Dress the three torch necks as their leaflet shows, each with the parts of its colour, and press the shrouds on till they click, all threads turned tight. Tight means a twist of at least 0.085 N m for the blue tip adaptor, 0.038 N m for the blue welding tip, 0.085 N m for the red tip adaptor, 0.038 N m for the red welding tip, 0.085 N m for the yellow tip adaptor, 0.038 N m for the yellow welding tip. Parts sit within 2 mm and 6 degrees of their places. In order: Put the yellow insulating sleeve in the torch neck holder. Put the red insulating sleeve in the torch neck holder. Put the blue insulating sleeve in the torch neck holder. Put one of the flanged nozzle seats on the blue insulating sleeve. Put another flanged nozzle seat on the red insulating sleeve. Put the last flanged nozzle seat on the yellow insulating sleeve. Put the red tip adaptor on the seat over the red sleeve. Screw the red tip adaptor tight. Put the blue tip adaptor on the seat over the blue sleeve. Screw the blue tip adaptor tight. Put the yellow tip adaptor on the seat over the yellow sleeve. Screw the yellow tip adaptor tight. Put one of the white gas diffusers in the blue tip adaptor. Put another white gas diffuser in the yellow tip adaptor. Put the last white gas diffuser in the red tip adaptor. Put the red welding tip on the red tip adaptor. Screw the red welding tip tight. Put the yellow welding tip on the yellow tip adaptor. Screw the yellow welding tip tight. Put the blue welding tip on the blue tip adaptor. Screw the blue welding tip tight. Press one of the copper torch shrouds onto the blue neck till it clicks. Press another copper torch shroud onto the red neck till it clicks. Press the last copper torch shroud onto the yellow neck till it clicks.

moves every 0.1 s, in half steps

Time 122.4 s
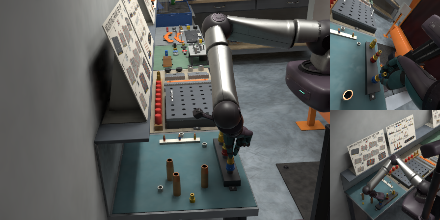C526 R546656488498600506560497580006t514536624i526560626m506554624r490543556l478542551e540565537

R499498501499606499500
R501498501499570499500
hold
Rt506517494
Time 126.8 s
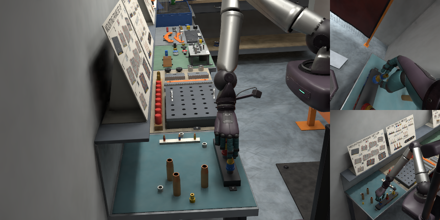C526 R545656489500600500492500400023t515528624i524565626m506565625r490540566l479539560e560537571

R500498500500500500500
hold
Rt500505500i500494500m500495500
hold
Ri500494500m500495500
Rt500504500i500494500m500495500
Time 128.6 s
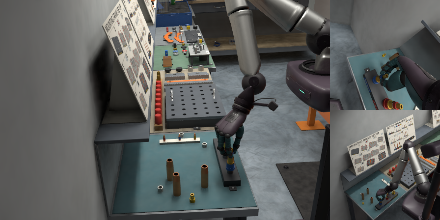C526 R545656489501600498420500440010t514533624i524557625m506559625r490540559l479540554e555532555

R506500503503638500500t503517494l500501498e447548395
R506500503503636500500i498493497r499501499
R507500502503636500500
R506500500503636500500e465562426
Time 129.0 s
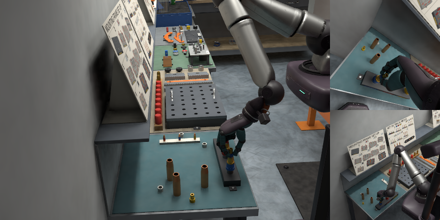C526 R545656489500600499403500524009t515534624i524557625m506559625r490541557l478541551e547540539

R506498500501638499500t502516495i498492497r500501499l500501499
R506498500501636499500
R506498500501636499500e481556477
R506500500501636499500
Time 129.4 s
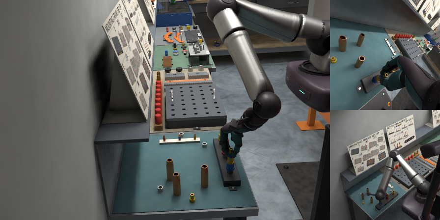C526 R545656488499600499441500581009t515535624i524558625m505559625r490542556l478542551e543549531

R504500499500636497500
R504500499500636497500e488550525
R503500500499636499500
R504500502499636499500t501514495i498489496r500501500
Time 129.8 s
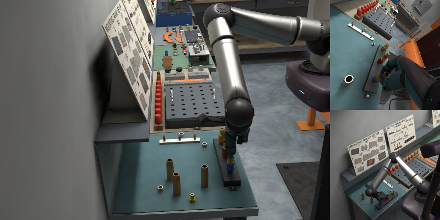C526 R545656488499600500526500597009t516535624i524559626m505559625r490542556l478542551e541558534

R503500503499628499500
R503498503499616499500
R504498502499588499500
R504498502499552499500
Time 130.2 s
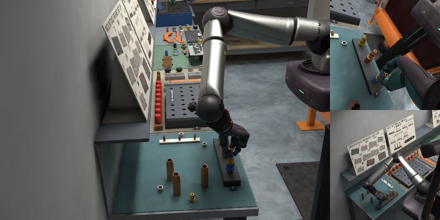C526 R545656489500600501581499559009t516534624i525558625m505558625r490543556l478542551e541561543

hold
hold
R506500500499500501500
hold
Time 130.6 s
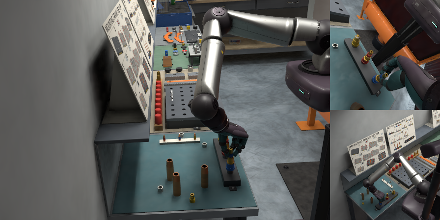C526 R545656489501600501587499550009t516534624i525557625m505558625r490543556l478542551e541562545

hold
R501498501500500500500
hold
hold
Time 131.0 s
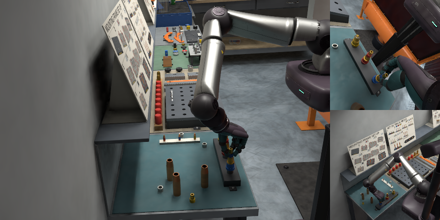C526 R545656489501600501587499549009t516534624i525557625m505558625r490543556l478542551e541562545

hold
R501498501500500500500
hold
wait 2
Ri497492497m500494497
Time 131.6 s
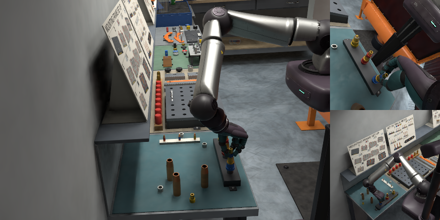C526 R545656489501600501587498548009t515534624i525557625m505558625r490543556l478542551e541562545

R504500502499494501500t500507498i498496499m500497499
R506500500497490503500t500499500i501500500m500501500
R506498500497488503500t500498500i501502500m500502500
R506498500497482503500t500496500i501504500m500505500
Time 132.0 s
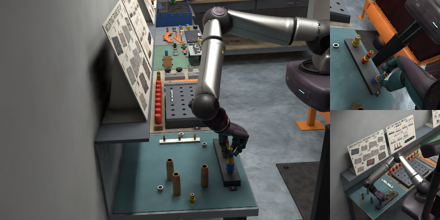C526 R545656489500600501585499552013t516531624i526559626m505559625r490543556l478542551e541561545

R503500500499460501500t499495500i499508500m500506500r500499502l500499502
R501500501500432500500t499495500r500497504l500499503
R499500501500402500500t500498500i499504500m501503500r500498506l501498506
R500498500500382500500r500499503l501499503
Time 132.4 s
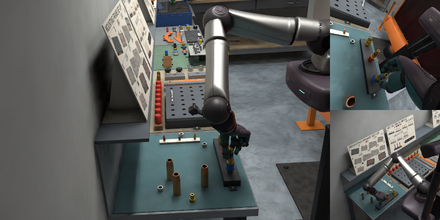C526 R545656488500600500558500581024t515527624i524566626m506565625r490540561l478540555e541560539

R501498499500372500500t500501500r500500502e501474449
R503498500500368500500r500500502l500500502
R504498502501366501500l500500503
R503498503500366503500r500500502
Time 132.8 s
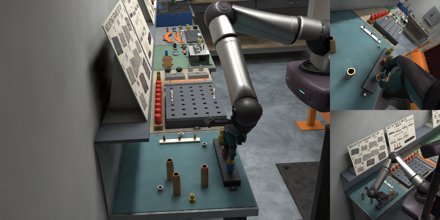C526 R545656488500600500486500599023t515528624i524566626m506565625r490540563l478540558e541554532

R504498502499366501500i499499500r500500502e514452495
R504498502500366500500r500500502
R504498504500366500500r500500502l500499501e519452526
R504498504500366500500
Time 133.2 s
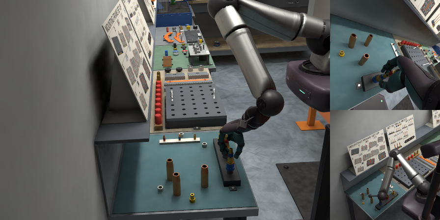C526 R545656488500600500420500560023t515528624i523565626m506565625r490540566l478540559e544546532

R504498504500366500500e527446560
R504498504499366501500
R504498504499366501500e540446589
R504498504499366501500
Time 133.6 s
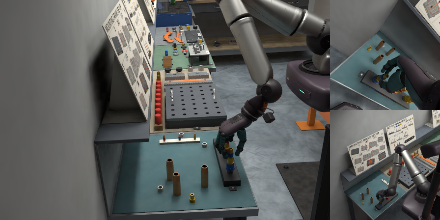C526 R545656488500600500400500496023t515528624i523565626m506565625r490540566l478539559e549537543

R503498503500366500500e551456600
R501498504499366499500
R500498506499366499500
R498498507499368499500
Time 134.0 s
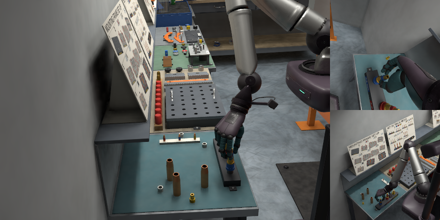C526 R546656488500600500439500421023t515528624i523565626m506565625r490540566l478539559e557530557

R498500507500378500500
R497500508500396500500
R496500507500432500500
hold
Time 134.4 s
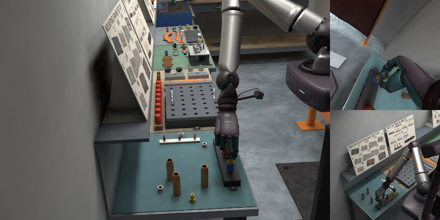C526 R545656489499600501490501400023t515528624i523565626m506565625r490540566l478539559e560535569

R499498501499490499500
hold
hold
hold
Rt500505500i500494500m500495500
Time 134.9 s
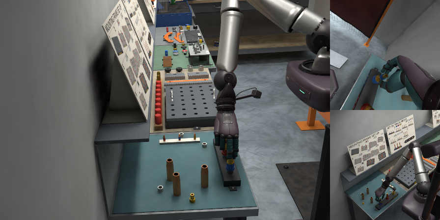C526 R545656489500600500492500400023t515528624i523565626m506565625r490540566l478539559e560537571

hold
Rt500505500i500494500m500495500
Rt500504500i500494500m500495500
Rt500499500i500496500m500495500
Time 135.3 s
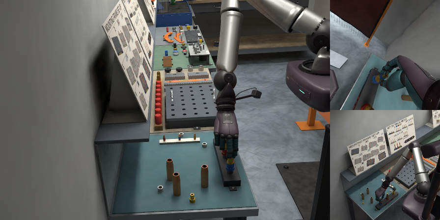C526 R545656489500600500492500400014t515532625i524560626m506561625r490540566l478539559e560537571

Rt500502499i500498499m500499499
Rt501509497i499496498m500498498r500500499l501500499
Rt501516495i499493497m499495497r500500497l501500497
Rt502519494i498491497m499493497
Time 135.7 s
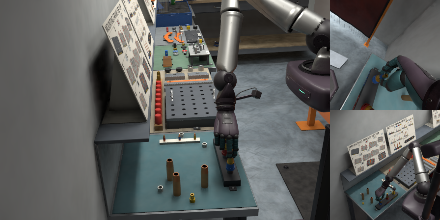C526 R545656489500600500492500400011t515533624i524558626m506559625r490540564l479539557e560537571

Rt501517495r500500497
R501498499499516501500m500493497r500500497l501501498
R501498499499546501500l501501498
R503500500500580500500t501511497i499494498m500496499r500500497l501501498
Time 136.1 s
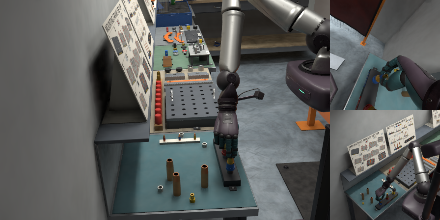C526 R545656489500600500478500402010t515533624i523557625m506559625r490540561l479540555e560536570

R501498501500608500500t502513496i499493498m500495498r500500497l500500498e486460428
R501498501500626500500i499494498l500500498
R503500503501634501500t503515495m500494497r500501497l500500498e463496406
R504500504503636500500t503517494i499494497
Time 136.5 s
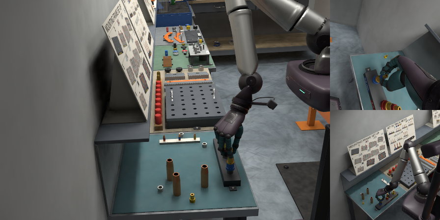C526 R545656489501600499420500440010t514533624i524557625m506559625r490541558l479540552e557531557

R504500504503636500500t503518494i498493497m499493497l500501499e450534398
R506500503503636500500r499501499
R506500503503638500500l500501499e453556404
R507500502503638500500
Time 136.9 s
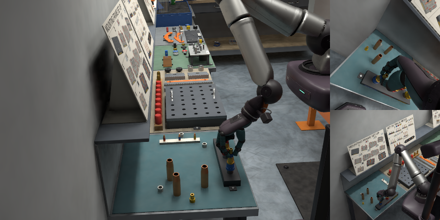C526 R545656489500600499401500515010t515533624i523557625m506559625r490542557l478541551e549537541

R507500502503638500500r500501499l500501499e465562428
R507500502503636500500
R507500502501636499500
R507500499501636499500e479558481
